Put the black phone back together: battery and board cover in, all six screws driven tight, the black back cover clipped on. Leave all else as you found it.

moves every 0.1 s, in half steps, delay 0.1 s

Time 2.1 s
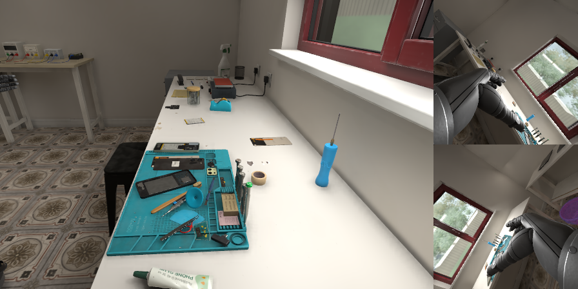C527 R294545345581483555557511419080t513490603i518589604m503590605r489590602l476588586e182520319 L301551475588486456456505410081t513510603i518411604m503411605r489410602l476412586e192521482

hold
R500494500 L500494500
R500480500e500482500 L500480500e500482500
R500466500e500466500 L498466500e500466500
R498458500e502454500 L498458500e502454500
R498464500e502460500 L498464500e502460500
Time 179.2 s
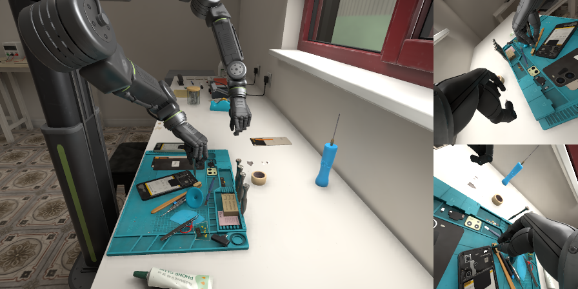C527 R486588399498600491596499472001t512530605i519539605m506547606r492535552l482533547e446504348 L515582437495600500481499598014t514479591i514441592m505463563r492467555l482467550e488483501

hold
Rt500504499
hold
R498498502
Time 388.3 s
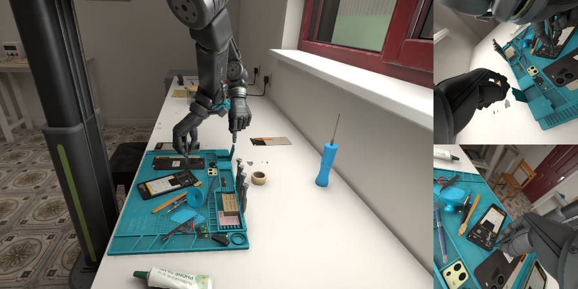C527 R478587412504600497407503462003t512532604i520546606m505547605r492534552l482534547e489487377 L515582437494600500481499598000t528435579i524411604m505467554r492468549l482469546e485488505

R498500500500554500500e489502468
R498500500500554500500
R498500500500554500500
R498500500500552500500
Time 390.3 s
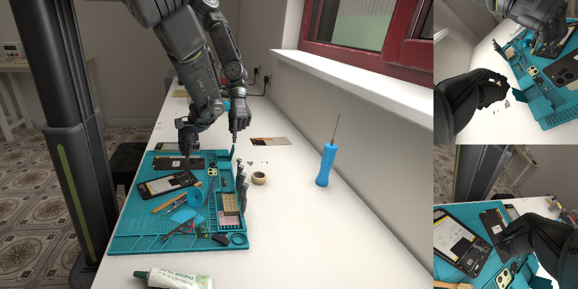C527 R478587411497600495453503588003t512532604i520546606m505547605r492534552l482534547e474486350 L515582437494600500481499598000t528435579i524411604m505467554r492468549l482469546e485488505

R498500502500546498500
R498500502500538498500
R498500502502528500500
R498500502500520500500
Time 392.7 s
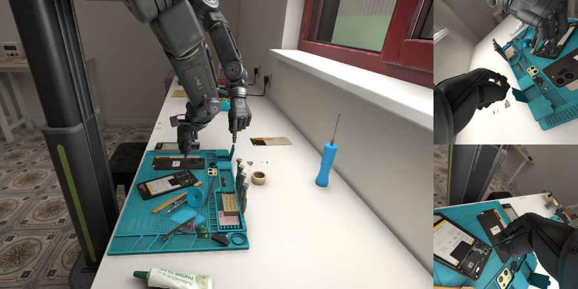C527 R478586411499600495440503580003t512532604i520547606m505548605r492534552l482534547e477486353 L515582437494600500481499598000t528435579i524411604m505467554r492468549l482469546e485488505

R499498504500368500500
R499498504498368500500
R499498504498372500500e550500595
R500498502498384500500
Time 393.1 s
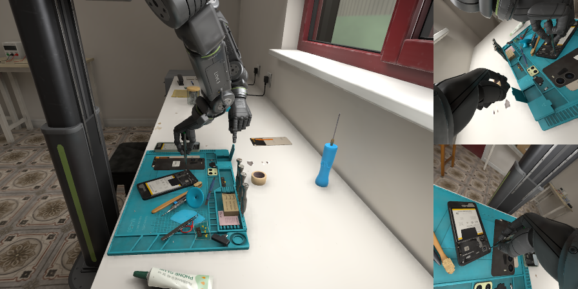C527 R478586412502600496402503522003t512532604i520547606m505548605r492534552l482534547e486487367 L515582437494600500481499598000t528435579i524411604m505467554r492468549l482469546e485488505

R500498502498398500500
R500498500498414500500
R498500500498430500500
R498500502498454500500
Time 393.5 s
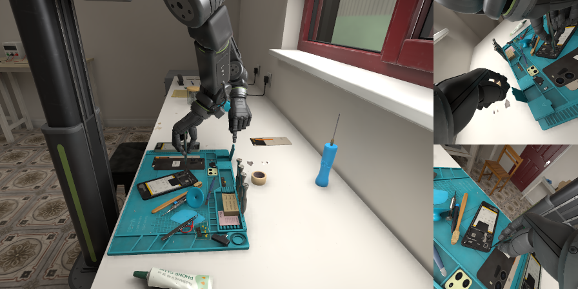C527 R478586412504600498406503466003t512532604i520547606m505548605r492534552l482534547e490486377 L515582437494600500481499598000t528435579i524411604m505467554r492468549l482469546e485487505

hold
R498498502
hold
hold
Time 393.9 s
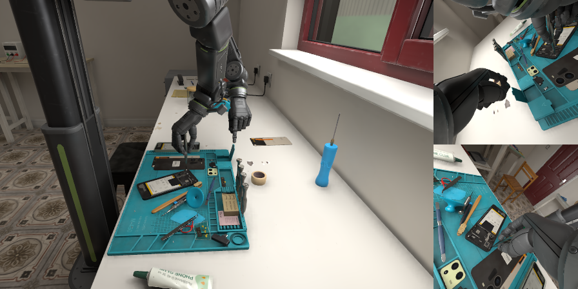C527 R478586412504600498412503452003t512532604i520547606m505548605r492534552l482534547e491486379 L515582437494600500481499598000t528435579i524411604m505467554r492468549l482469546e485488505

hold
hold
R498500500500486498500
R500500500500472498500e507494519
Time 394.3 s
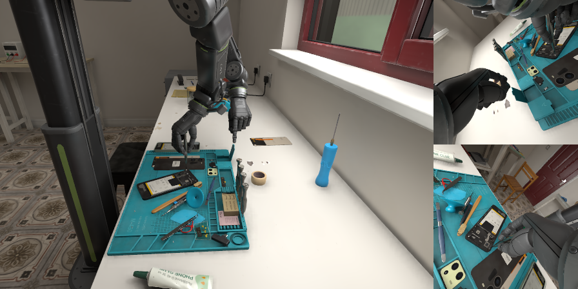C527 R478586412504600498412503452003t512532604i520547606m505548605r492534552l482534547e491486379 L515582437494600500481499598000t528435579i524411604m505467554r492468549l482469546e485488505

R500498500500462498500
R502498500500460498500
R502500500500470498500
hold
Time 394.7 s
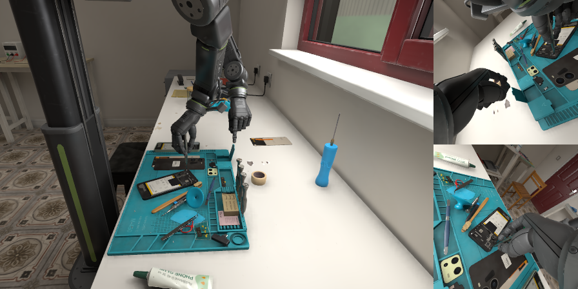C527 R478586412506600499423504436003t512532604i520547606m505548605r492534552l482534547e492485383 L515582437494600500481499598000t528435579i524411604m505467554r492468549l482469546e485488505

R498500500
hold
hold
hold
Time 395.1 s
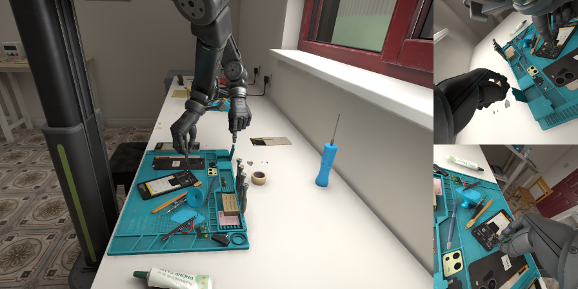C527 R478586412506600499426504433003t512532604i520547606m505548605r492534552l482534547e492485383 L515582437494600500481499598000t528435579i524411604m505467554r492468549l482469546e485488505

hold
hold
hold
R498500502
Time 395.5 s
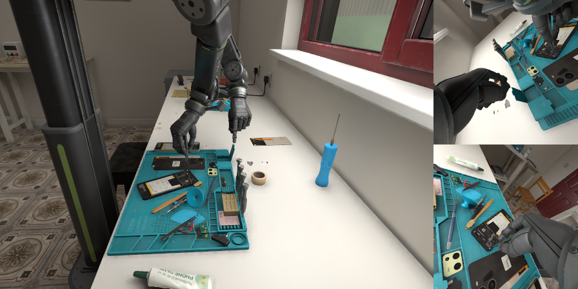C527 R478586412506600499426504433003t512532604i520547606m505548605r492534552l482534547e492485383 L515582437494600500481499598000t528435579i524411604m505467554r492468549l482469546e485488505

hold
R498502502
R498502502
R498502502
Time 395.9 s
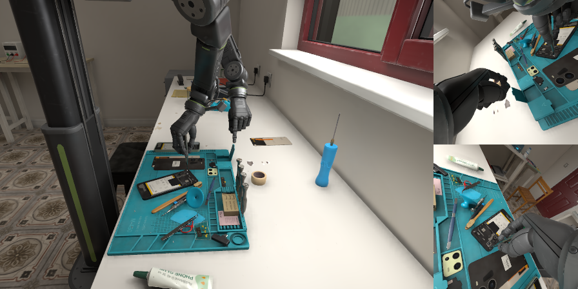C527 R478586412506600499426504433003t512532604i520547606m505548605r492534552l482534547e492486383 L515582437494600500481499598000t528435579i524411604m505467554r492468549l482469546e485488505

R498502502
R498502500
hold
hold
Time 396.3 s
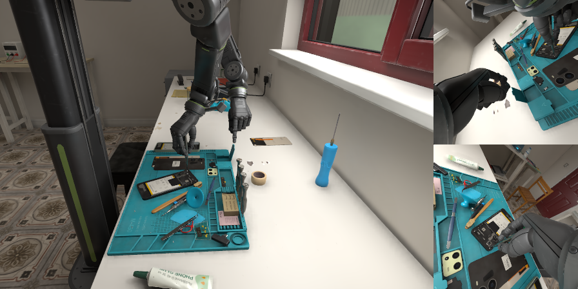C527 R478587412506600499426504433003t512532604i520547606m505548605r492534552l482534547e492486384 L515582437494600500481499598000t528435579i524411604m505467554r492468549l482469546e485488505

hold
hold
hold
hold
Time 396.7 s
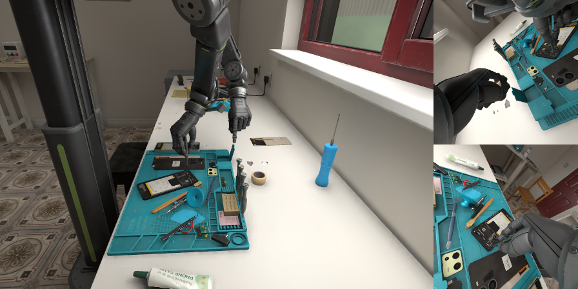C527 R478587412506600499426504433003t512532604i520547606m505548605r492534552l482534547e492486384 L515582437494600500481499598000t528435579i524411604m505467554r492468549l482469546e485488505

hold
hold
hold
hold
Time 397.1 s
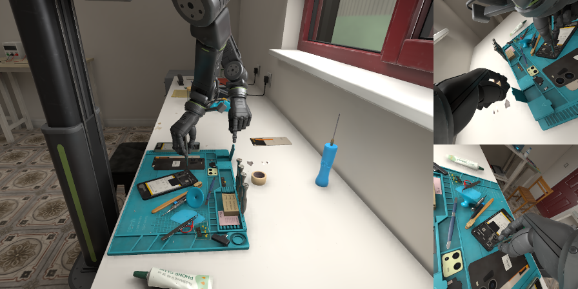C527 R478587412506600499426504433003t512532604i520547606m505548605r492534552l482534547e492486384 L515582437494600500481499598000t528435579i524411604m505467554r492468549l482469546e485488505

hold
hold
hold
R500498500
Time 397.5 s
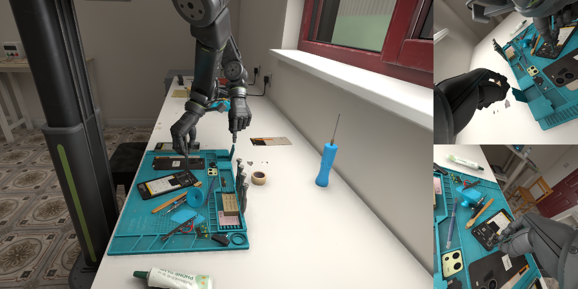C527 R478587412506600499426504433003t512532604i520547606m505548605r492534552l482534547e492486384 L515582437494600500481499598000t528435579i524411604m505467554r492468549l482469546e485488505

R500496500
hold
R498494502
R498494502
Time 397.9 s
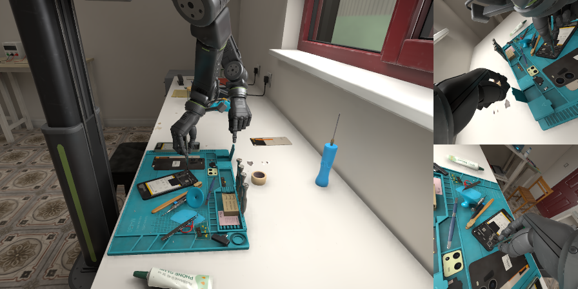C527 R478586412506600499426504433003t512532604i520547606m505548605r492534552l482534547e492486383 L515582437494600500481499598000t528435579i524411604m505467554r492468549l482469546e485488505

R498492502
hold
R496496499
hold
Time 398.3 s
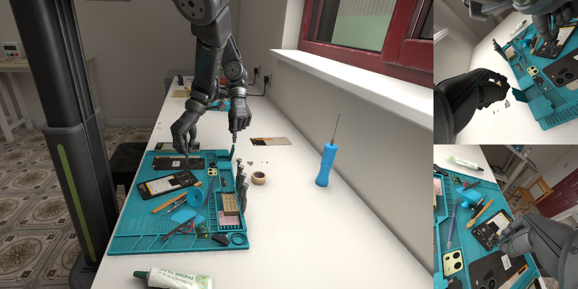C527 R479586412506600500426504433003t512532604i520547606m505548605r492534552l482534547e492485383 L515582437494600500481499598000t528435579i524411604m505467554r492468549l482469546e485488505

hold
R498500500
hold
R498500502
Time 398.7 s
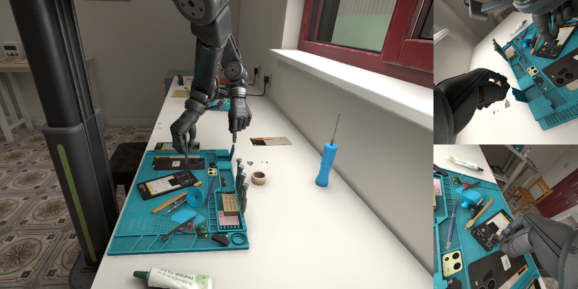C527 R478586412506600499426504433003t512532604i520547606m505548605r492534552l482534547e492485383 L515582437494600500481499598000t528435579i524411604m505467554r492468549l482469546e485488505

R498500502
hold
hold
hold
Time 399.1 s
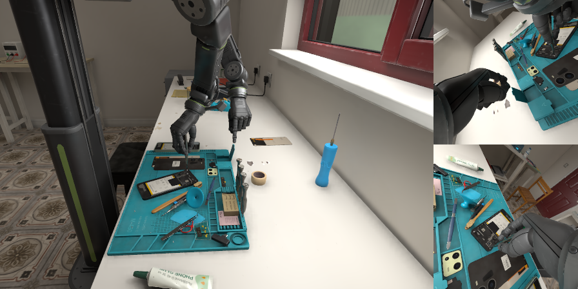C527 R478586412506600499426504433003t512532604i520547606m505548605r492534552l482534547e492486383 L515582437494600500481499598000t528435579i524411604m505467554r492468549l482469546e485488505

hold
hold
R498500500
R498502500
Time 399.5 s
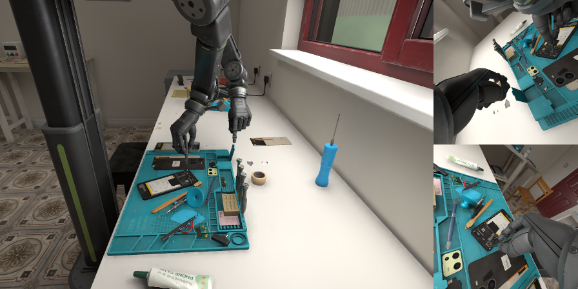C527 R478586412506600499426504433003t512532604i520547606m505548605r492534552l482534547e492486383 L515582437494600500481499598000t528435579i524411604m505467554r492468549l482469546e485488505

hold
R498504500
R498504500
hold
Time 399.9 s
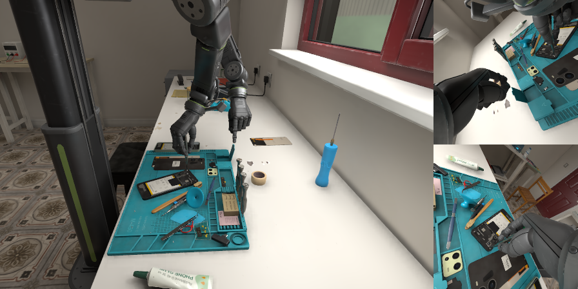C527 R478586412506600499426504433003t512532604i520547606m505548605r492534552l482534547e492486383 L515582437494600500481499598000t528435579i524411604m505467554r492468549l482469546e485488505

hold
hold
hold
hold
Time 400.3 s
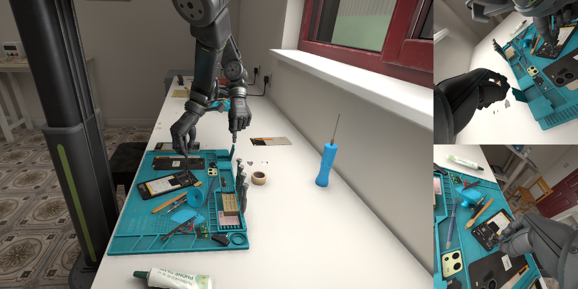C527 R478587412506600499426504433003t512532604i520547606m505548605r492534552l482534547e492486383 L515582437494600500481499598000t528435579i524411604m505467554r492468549l482469546e485488505

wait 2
R500498500
R500496500
R500494500
hold
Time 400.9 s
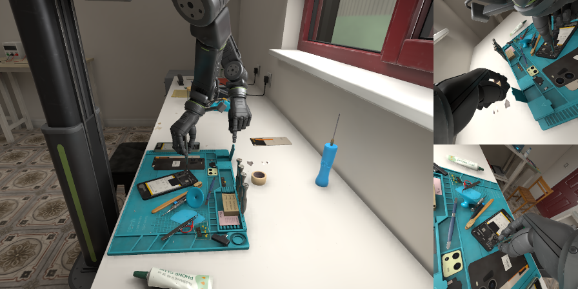C527 R478586412506600499426504433003t512532604i520547606m505548605r492534552l482534547e492486383 L515582437494600500481499598000t528435579i524411604m505467554r492468549l482469546e485488505

hold
hold
R498500502
R498502502
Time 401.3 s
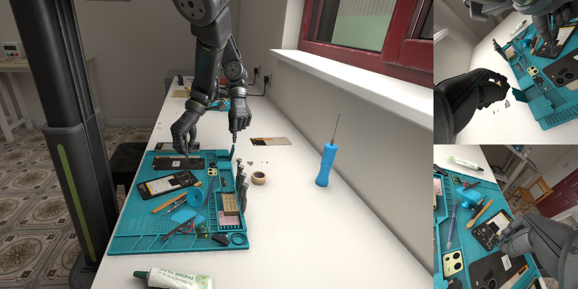C527 R478586412506600499426504433003t512532604i520547606m505548605r492534552l482534547e492486383 L515582437494600500481499598000t528435579i524411604m505467554r492468549l482469546e485488505

R498504502
R498504500
hold
hold
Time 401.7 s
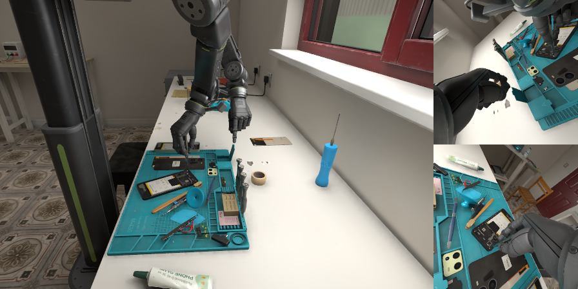C527 R478587412506600499426504433003t512532604i520547606m505548605r492534552l482534547e492486383 L515582437494600500481499598000t528435579i524411604m505467554r492468549l482469546e485488505

hold
hold
hold
hold
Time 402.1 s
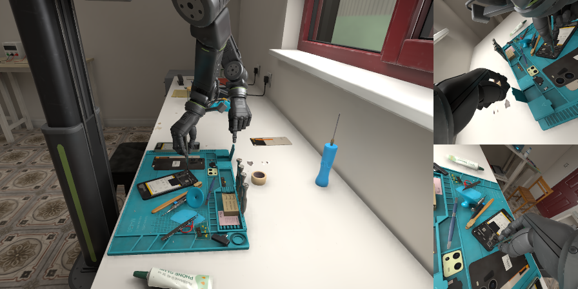C527 R478587412506600499426504433003t512532604i520547606m505548605r492534552l482534547e492486383 L515582437494600500481499598000t528435579i524411604m505467554r492468549l482469546e485488505

hold
R498500502
hold
hold
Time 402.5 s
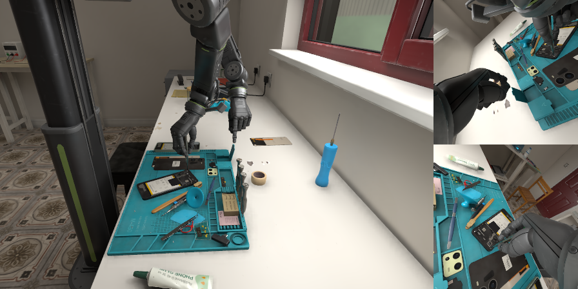C527 R478587412506600499426504433003t512532604i520547606m505548605r492534552l482534547e492486383 L515582437494600500481499598000t528435579i524411604m505467554r492468549l482469546e485488505

hold
hold
hold
hold
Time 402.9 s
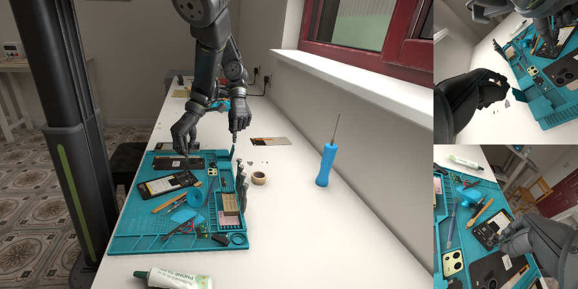C527 R478587412506600499426504433003t512532604i520547606m505548605r492534552l482534547e492486383 L515582437494600500481499598000t528435579i524411604m505467554r492468549l482469546e485488505

hold
hold
hold
hold
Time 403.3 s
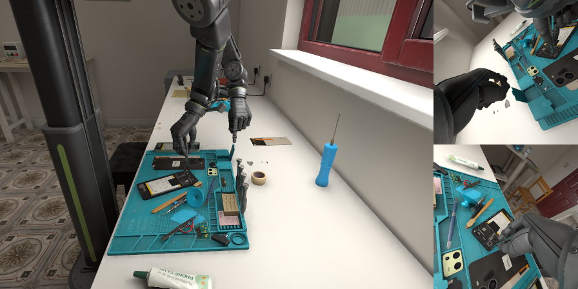C527 R478587412506600499426504433003t512532604i520547606m505548605r492534552l482534547e492486383 L515582437494600500481499598000t528435579i524411604m505467554r492468549l482469546e485488505

hold
hold
hold
hold
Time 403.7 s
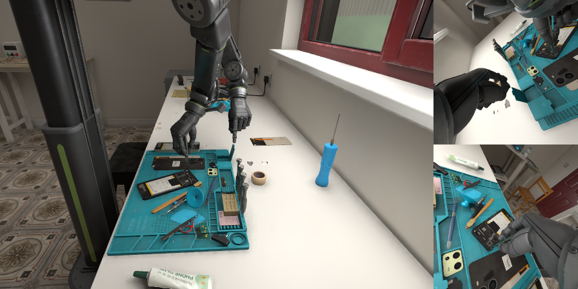C527 R478587412506600499426504433003t512532604i520547606m505548605r492534552l482534547e492486383 L515582437494600500481499598000t528435579i524411604m505467554r492468549l482469546e485488505

hold
R496498501
hold
R496496501
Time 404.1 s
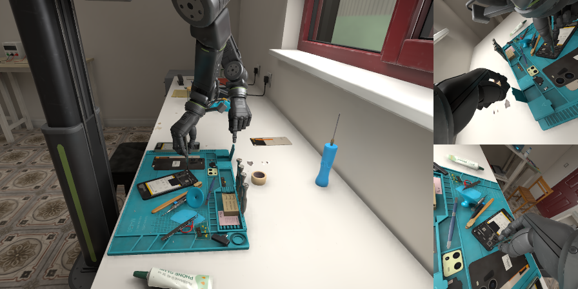C527 R478587412506600499426504433003t512532604i520547606m505548605r492534552l482534547e492486383 L515582437494600500481499598000t528435579i524411604m505467554r492468549l482469546e485488505

R498494500
hold
R500494500
R500494500
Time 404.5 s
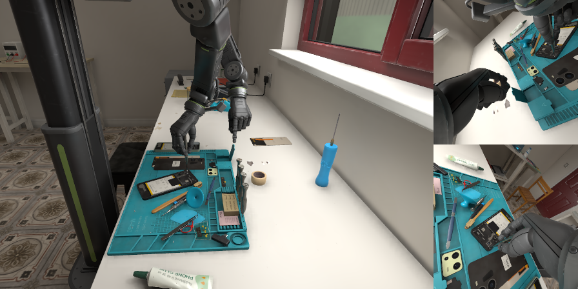C527 R478586412506600499426504433003t512532604i520547606m505548605r492534552l482534547e492486383 L515582437494600500481499598000t528435579i524411604m505467554r492468549l482469546e485488505

hold
hold
hold
R498500500
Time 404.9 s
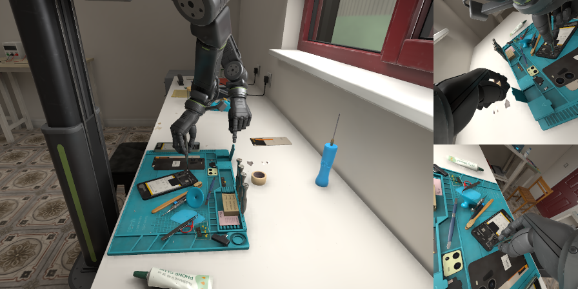C527 R478586412506600499426504433003t512532604i520547606m505548605r492534552l482534547e492486383 L515582437494600500481499598000t528435579i524411604m505467554r492468549l482469546e485488505

hold
hold
hold
hold
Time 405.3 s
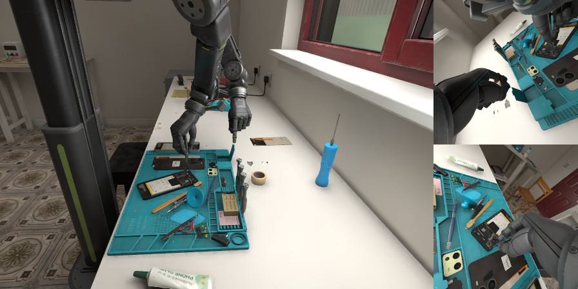C527 R478586412506600499426504433003t512532604i520547606m505548605r492534552l482534547e492486383 L515582437494600500481499598000t528435579i524411604m505467554r492468549l482469546e485488505

hold
hold
hold
R498500502
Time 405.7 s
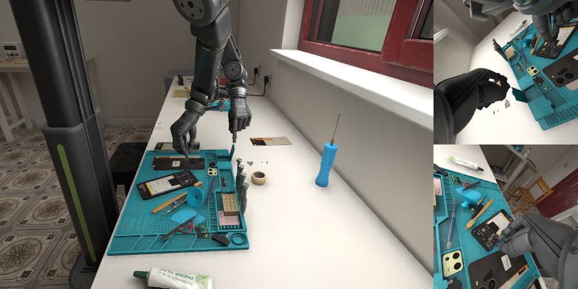C527 R478586412506600499426504433003t512532604i520547606m505548605r492534552l482534547e492486383 L515582437494600500481499598000t528435579i524411604m505467554r492468549l482469546e485488505

R496500501
hold
hold
hold
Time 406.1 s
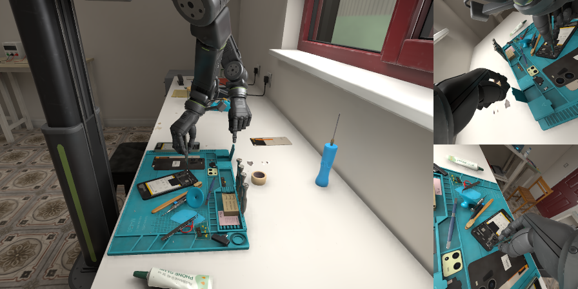C527 R478586412506600499426504433003t512532604i520547606m505548605r492534552l482534547e492486383 L515582437494600500481499598000t528435579i524411604m505467554r492468549l482469546e485488505

hold
hold
hold
hold
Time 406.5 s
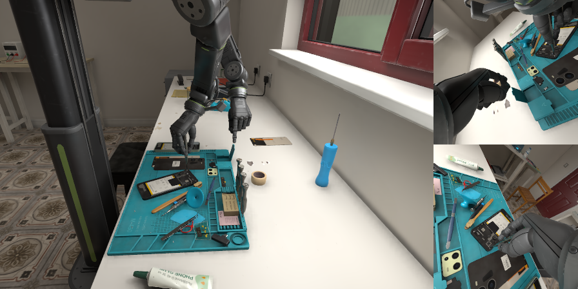C527 R478586412506600499426504433003t512532604i520547606m505548605r492534552l482534547e492486383 L515582437494600500481499598000t528435579i524411604m505467554r492468549l482469546e485488505

hold
R498502502 L498502500
R498504502e503504507 L498504500e498508500
Le500508500
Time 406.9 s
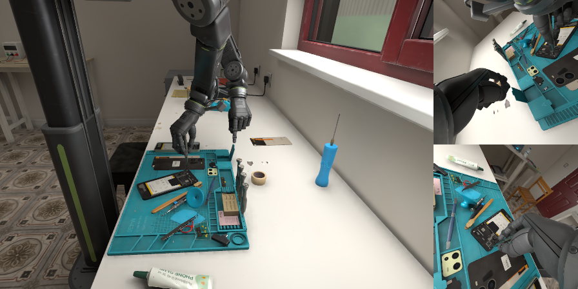C527 R478586412506600499426504433003t512532604i520547606m505548605r492534552l482534547e492486383 L515583437494600500481499598000t528435579i524411604m505467554r492468549l482469546e485488505

R500502500
hold
hold
hold
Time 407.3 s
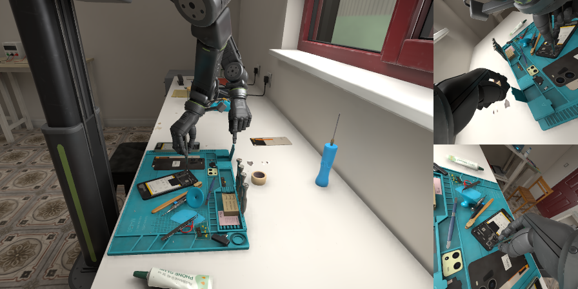C527 R478587412506600499426504433003t512532604i520547606m505547605r492534552l482534547e492486383 L515583437495600500481499598000t528435579i524411604m505467554r492468549l482469546e485488505

hold
R498498502
R498496502
hold
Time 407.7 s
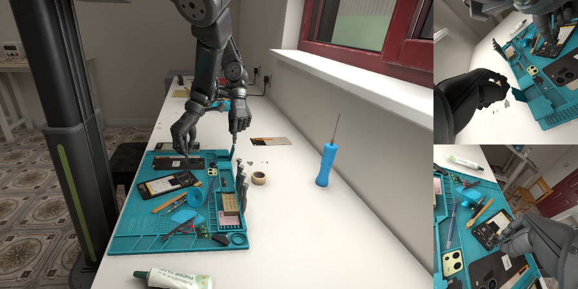C527 R478586412506600499426504433003t512532604i520547606m505548605r492534552l482534547e492486383 L515583437495600500481499598000t528435579i524411604m505467554r492468549l482469546e485488505

R498496500
hold
hold
hold
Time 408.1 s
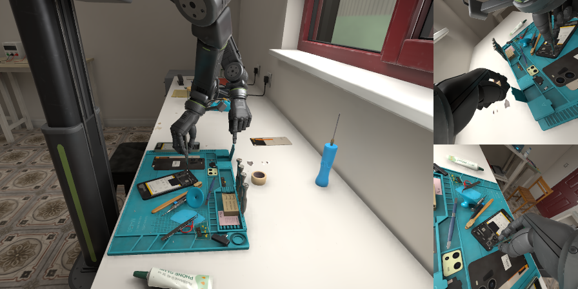C527 R478586412506600499426504433003t512532604i520547606m505548605r492534552l482534547e492486383 L515583437494600500481499598000t528435579i524411604m505467554r492468549l482469546e486488505

hold
R498500500
hold
hold
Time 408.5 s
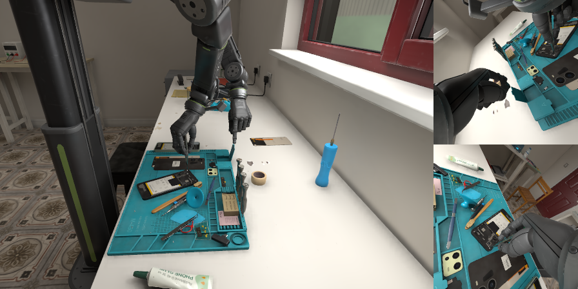C527 R478586412506600499426504433003t512532604i520547606m505548605r492534552l482534547e492486383 L515583437494600500481499598000t528435579i524411604m505467554r492468549l482469546e486488505

hold
R498502502
R498504502
R498504502
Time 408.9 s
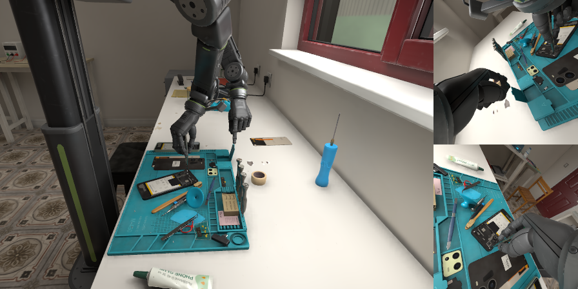C527 R478586412506600499426504433003t512532604i520547606m505548605r492534552l482534547e492486383 L515583437494600500481499598000t528435579i524411604m505467554r492468549l482469546e486488505

hold
hold
hold
hold
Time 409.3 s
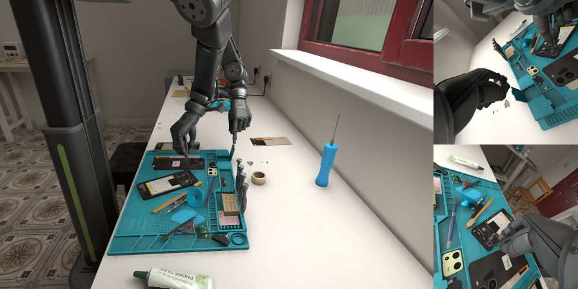C527 R478587412506600499426504433003t512532604i520547606m505548605r492534552l482534547e492486384 L515583437494600500481499598000t528435579i524411604m505467554r492468549l482469546e486488505

hold
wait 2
R498500500
hold
R498502500500502500500
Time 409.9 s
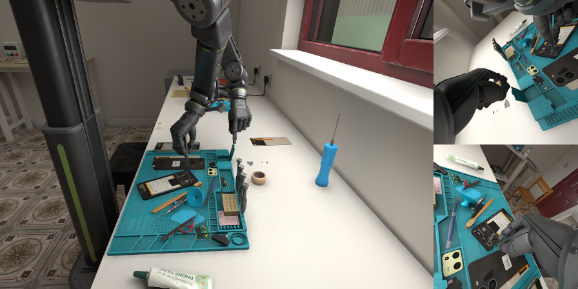C527 R478587412506600499426504433003t512532604i520547606m505548605r492534552l482534547e492486383 L515583437494600500481499598000t528435579i524411604m505467554r492468549l482469546e485488505

R498502500500504500500
R498502500500512500500
R498502500500518500500
R500502500500528500500
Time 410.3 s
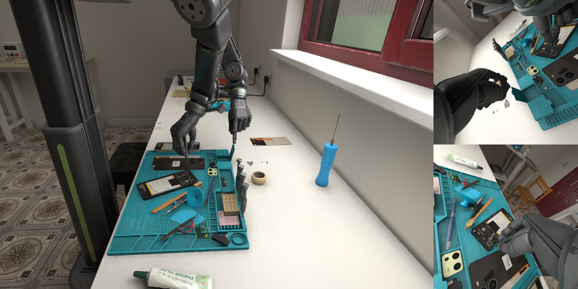C527 R478587412506600499424504435003t512532604i520547606m505548605r492534552l482534547e492487383 L515583437495600500481499598000t528435579i524411604m505467554r492468549l482469546e485488505

R500502500500536500500
R500500500500544500500
R500500500500548500500
R498500500500552500500
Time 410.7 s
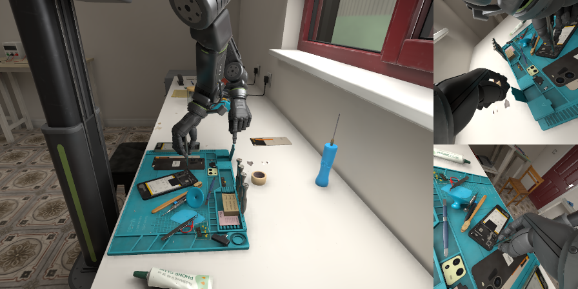C527 R478587412505600498413504452003t512532604i520547606m505548605r492534552l482534547e490487379 L515583437494600500481499598000t528435579i524411604m505467554r492468549l482469546e485488505

R498502500500552500500e490502472
R500500500500552500500
R500500500500552500500
R500500500500554500500
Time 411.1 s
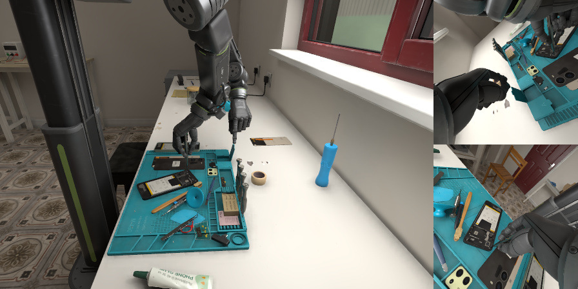C527 R478587412505600496402504478003t512532604i520547606m505547605r492534552l482534547e489488374 L515583437494600500481499598000t528435579i524411604m505467554r492468549l482469546e485488505

R498502500500554500500
R498502500500554500500
R498500500500552500500
R500500500500552500500e485498467
